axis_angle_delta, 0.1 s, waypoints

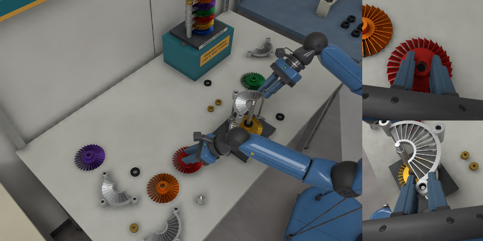R 541 -32 191, 42 56 -71, 80 -60 0, 20. L 698 249 43, 69 19 -70, 26 -96 0, 27. Base. Camera 425 783 1004, 30 -54 -78, -88 -48 -1

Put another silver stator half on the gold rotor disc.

right position: -0.1 -0.1 -1.5; rotation: -0.11 0.06 -0.99 0.7; gripper: 0.0
left position: 0.0 0.0 1.5; rotation: -0.23 0.25 -0.94 0.9; gripper: 0.0
base: 0.0 0.0 0.0
